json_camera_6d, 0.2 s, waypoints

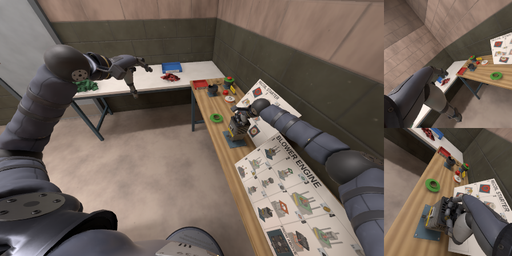R 278 -29 749, 1 69 72, 5 -72 69, 0, tips 12 36 107, 24 54 108, 7 45 70, -10 41 62, -22 41 56. L -189 -175 484, 17 29 94, -32 92 -23, 96, tips 15 13 123, 24 -106 124, 6 -106 126, -10 -40 66, -22 -39 60. Base. Camera 1556, 0 -69 -72
{"right": {"position": [0.278, -0.029, 0.749], "rotation": [-0.999, -0.028, 0.038, 0.046, -0.723, 0.689], "gripper": 0.000, "thumb": [0.012, 0.036, 0.107], "index": [0.024, 0.054, 0.108], "middle": [0.007, 0.045, 0.070], "ring": [-0.010, 0.041, 0.062], "little": [-0.022, 0.041, 0.056]}, "left": {"position": [-0.189, -0.175, 0.484], "rotation": [0.933, 0.258, -0.250, -0.316, 0.921, -0.230], "gripper": 0.096, "thumb": [0.015, 0.013, 0.123], "index": [0.024, -0.106, 0.124], "middle": [0.006, -0.106, 0.126], "ring": [-0.010, -0.040, 0.066], "little": [-0.022, -0.039, 0.060]}, "base": [0.000, 0.000, 0.000]}

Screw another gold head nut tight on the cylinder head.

{"right": {"position": [0.278, -0.028, 0.749], "rotation": [-0.999, -0.027, 0.037, 0.046, -0.723, 0.689], "gripper": 0.000, "thumb": [0.018, 0.041, 0.104], "index": [0.020, 0.049, 0.104], "middle": [0.007, 0.045, 0.070], "ring": [-0.010, 0.041, 0.062], "little": [-0.022, 0.041, 0.056]}, "left": {"position": [-0.189, -0.175, 0.484], "rotation": [0.933, 0.258, -0.250, -0.316, 0.921, -0.230], "gripper": 0.096, "thumb": [0.015, 0.013, 0.123], "index": [0.024, -0.106, 0.124], "middle": [0.006, -0.106, 0.126], "ring": [-0.010, -0.040, 0.065], "little": [-0.021, -0.039, 0.059]}, "base": [0.000, 0.000, 0.000]}
